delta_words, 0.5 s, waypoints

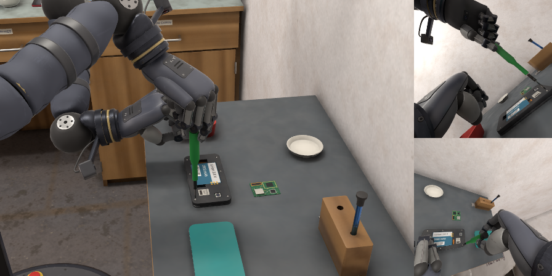R -22 464 709, 3 100 -1, 91 -3 -40, 3, tips 14 33 124, 16 57 125, 6 45 63, -10 43 56, -22 42 51. L -24 534 822, 85 49 19, -51 86 6, 0, tips 21 -44 80, 18 -48 125, 6 -43 74, -10 -40 67, -22 -39 60. Base. Camera 1489, 0 56 83, 100 1 0

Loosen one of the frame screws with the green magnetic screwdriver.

R left 1 down 1 close 3t506528488i506472486m500500501r500499500l500500500 L right 0t500500499i500500500m500500500r500500500l500500500 B500500500
